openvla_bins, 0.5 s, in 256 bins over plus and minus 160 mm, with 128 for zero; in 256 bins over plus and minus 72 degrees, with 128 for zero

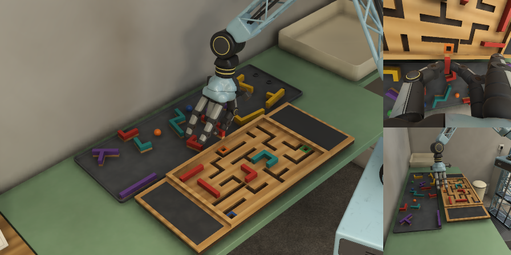R 87 0 1840, -7 90 43, -72 25 -64, 8, tips 0 -17 176, 30 106 172, 0 15 179, -30 101 173. Base. Camera 1231, -7 -79 -61

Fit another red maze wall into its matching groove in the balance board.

199 110 145 125 130 132 0 128 128 128 128 128 128 128 128 128 128 128 128 128 128 128
